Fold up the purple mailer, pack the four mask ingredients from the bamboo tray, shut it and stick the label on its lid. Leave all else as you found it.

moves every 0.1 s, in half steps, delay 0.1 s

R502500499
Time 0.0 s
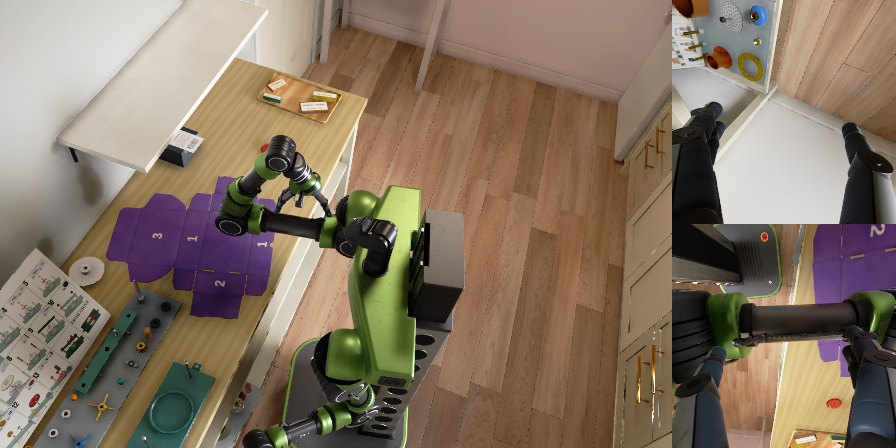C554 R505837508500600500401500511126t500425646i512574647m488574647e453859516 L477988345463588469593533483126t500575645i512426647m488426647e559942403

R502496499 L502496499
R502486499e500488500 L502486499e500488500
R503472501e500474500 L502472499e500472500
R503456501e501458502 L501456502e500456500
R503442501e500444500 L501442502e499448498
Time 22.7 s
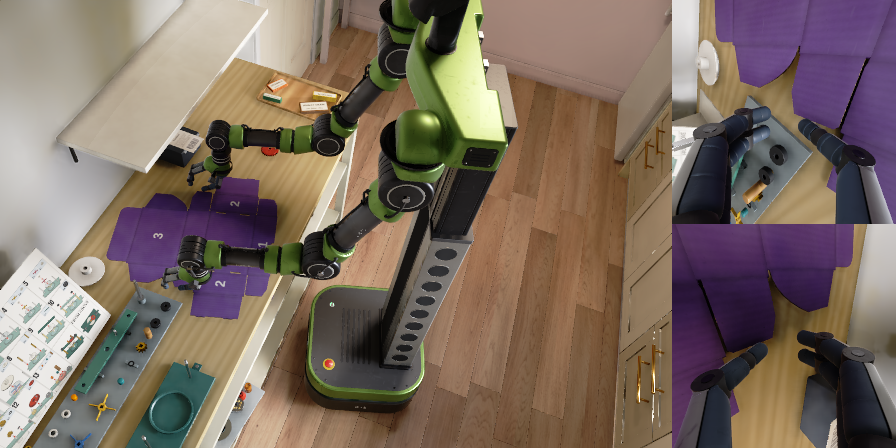C554 R416882565438578492421439510032t500474646i512523647m488523647e522816566 L413883466439578512579561506029t500524646i512477646m488477646e519817455

R496450454462500501500 L502450544538500501500
R496452436470500501500 L500454562530502499500t500507502
R495460420478500501500 L501462578522502499500t500508502
R495476408484500503500t500493502 L501476588516500499500t500509502
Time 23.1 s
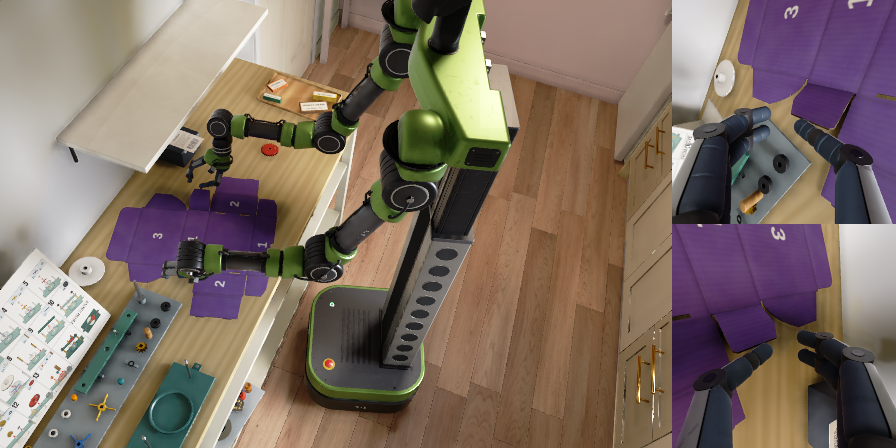C554 R416874559438575476422442523026t500479644i512523647m488523647e522816568 L413874472439574528579558518025t500520644i512477646m488477646e519817454

R494494404486500503500t500491503 L502496594512500500500t500510502
R494516406488500500500 L501518592512500500500t500510502
R495538414490500500500t500490503 L503538584510500500500t500511502
R495552426490500500500t500493502 L503552574510500500500t500507502
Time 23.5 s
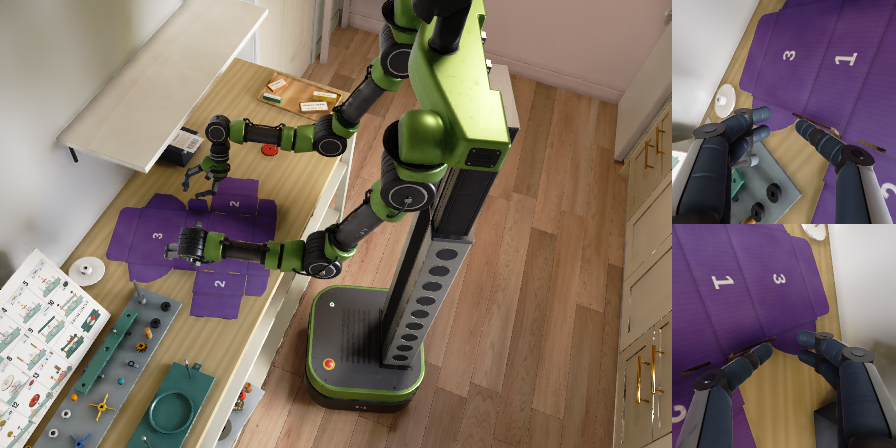C554 R415873543438572470422444528032t500474646i512523647m488523647e522816564 L414873488440572534580556523032t500526646i512477646m488477646e519817458

R502562438490500502500t500497501 L504562562510500502500
R506562452490500502500t500499500 L508560546510500502500t500500501
R507550470t500501500 L507550530t500498500
R516516491500500500500t500502499 L516516507500500500500t500497499
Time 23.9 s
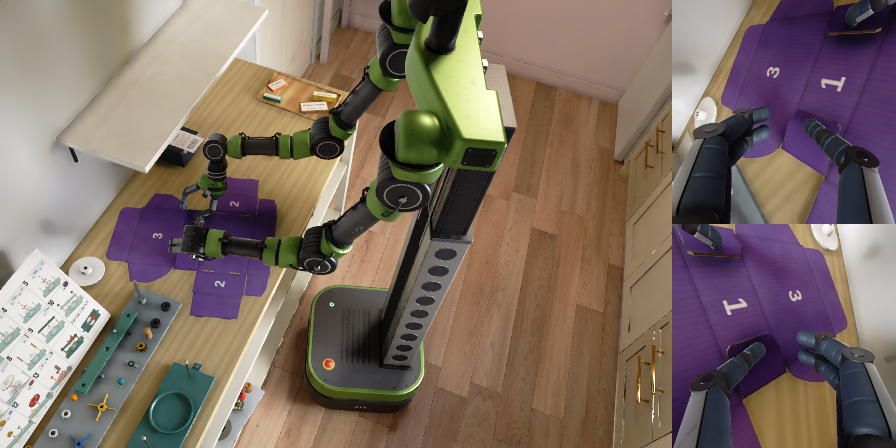C554 R415882533437570466422445531035t500470647i512523647m488523647e521816562 L414882498440570538580555526035t500530647i512477646m488477646e517816460

R535472515510500500500t500503499 L533474483490500500500t500497499
R555448534518500499500t500502500 L555448464482500501500t500498499
R570440545520500499500t500502500 L568440451480500501500
R584454553522500499500t500502500 L582452441478500501500t500498500
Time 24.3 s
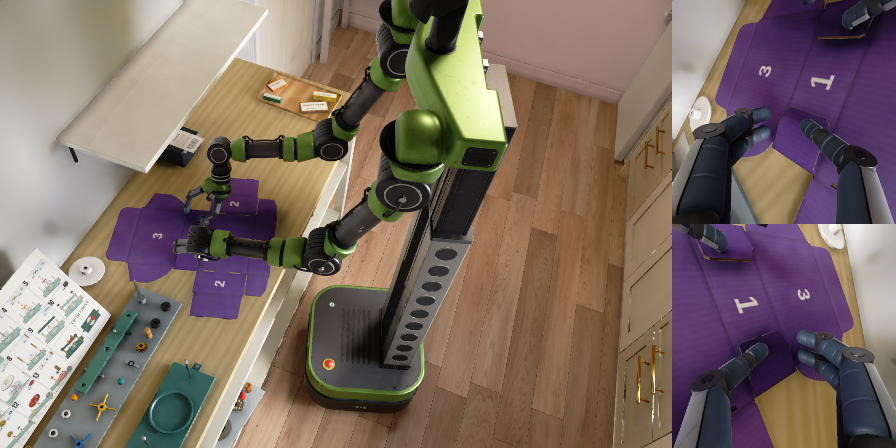C554 R420879535438572470422444528031t500474646i512523647m488523647e529819562 L419879495440572534580556523031t500526646i512477646m488477646e526819459

R594468562524500499500 L590468433476500501500
R603480568526500499500 L597482424474500501500
R607486572526500499500 L601486420474500501500
R609490572526500499500 L605490420474500501500
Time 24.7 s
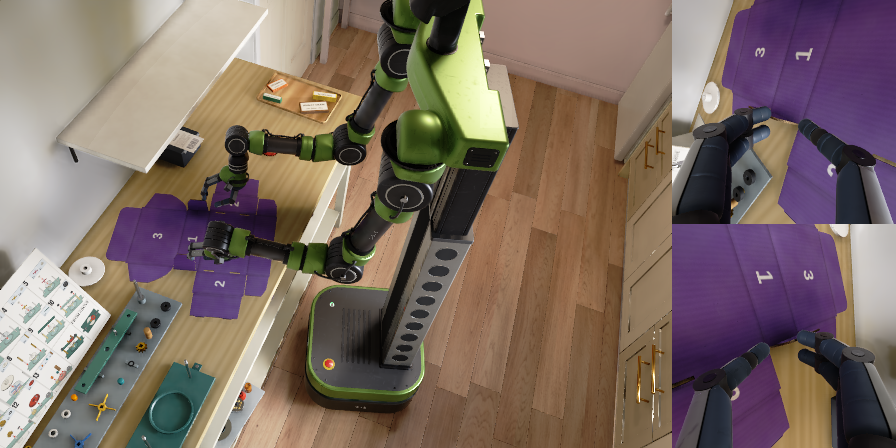C554 R435874546438576479422441520030t500475646i512523647m488523647e545824564 L433874484439575525579559515030t500525646i512477646m488477646e541824456

R609494570526500499500 L603494424474500501500
R606506564526500499500 L603508430474498501500
R604524558526500501500 L602524436474498501500
R602538552526500499500 L600538442474500501500
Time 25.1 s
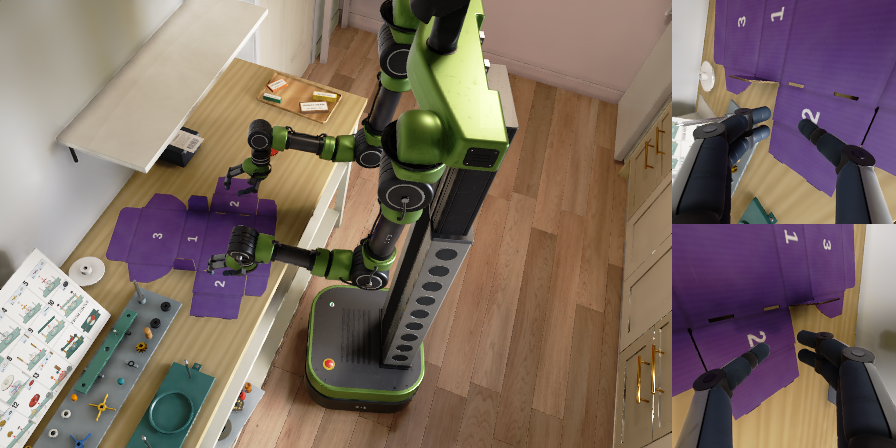C554 R452874557438578490421439511030t500475646i512523647m488523647e561825564 L450874472439578514579561507030t500524646i512477646m488477646e558825454

R598546546524500499500 L594544448476500501500
R581550535520500499500 L579550459480500501500
R557554522514500499500 L555554474486500501500
R530546509 L530548487
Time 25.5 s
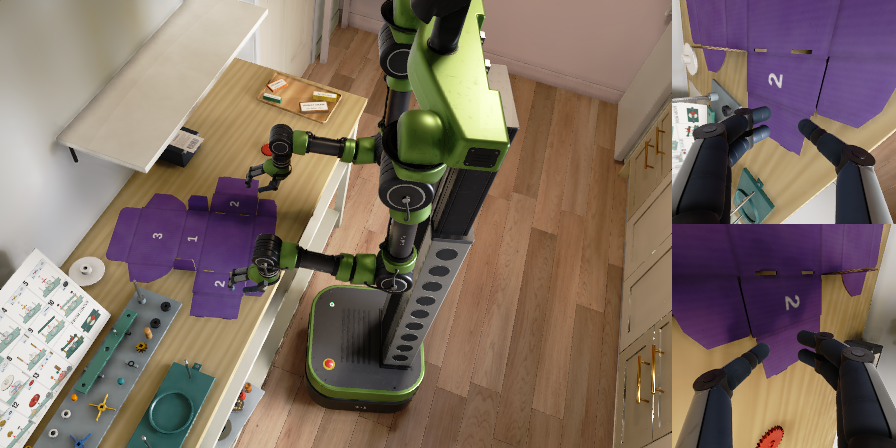C554 R466880564438579499421439504030t500475646i512523647m488523647e573825564 L463880464438579505579562500030t500524646i512477646m488477646e569825452

R512530504
R504514500 L504514500
R502504500
hold
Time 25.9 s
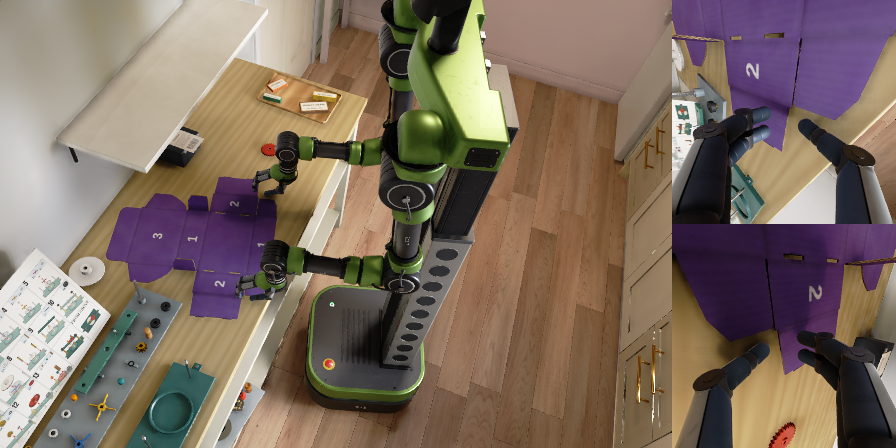C554 R469886565439579502421439502030t500475646i512523647m488523647e576824564 L466886462438579502579562497030t500524646i512477646m488477646e572824452

hold
hold
hold
hold
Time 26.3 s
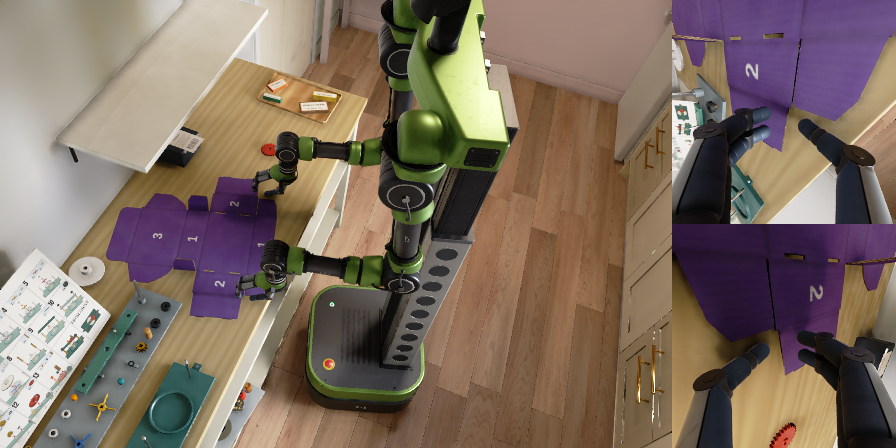C554 R470886565439579502421439502030t500475646i512523647m488523647e576824564 L466886463438579502579562497030t500524646i512477646m488477646e572824452

R502498500 L504498500
hold
R504498500 L504498500
hold
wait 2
